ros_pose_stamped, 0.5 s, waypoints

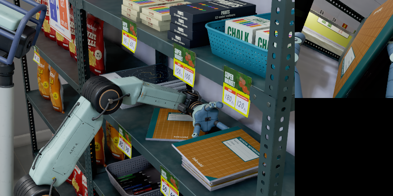R 504 -208 83, -18 -98 5, 0 -5 -100, 142, tips 0 -82 147, 71 41 147, -71 42 147. Camera -288 -1301 763, 41 82 -39, 89 -46 -2
pose: {position: {x: 0.5037, y: -0.2075, z: 0.0825}, orientation: {x: -0.063, y: -0.687, z: 0.721, w: 0.062}}
gripper: {position: 0.1421}
thumb: {thumb_x: 0.0000, thumb_y: -0.0819, thumb_z: 0.1466}
index: {index_x: 0.0707, index_y: 0.0408, index_z: 0.1467}
middle: {middle_x: -0.0707, middle_y: 0.0416, middle_z: 0.1466}

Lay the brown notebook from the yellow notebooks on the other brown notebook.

pose: {position: {x: 0.5037, y: -0.2075, z: 0.0846}, orientation: {x: -0.063, y: -0.686, z: 0.722, w: 0.062}}
gripper: {position: 0.1375}
thumb: {thumb_x: 0.0000, thumb_y: -0.0598, thumb_z: 0.1535}
middle: {middle_x: -0.0707, middle_y: 0.0407, middle_z: 0.1468}
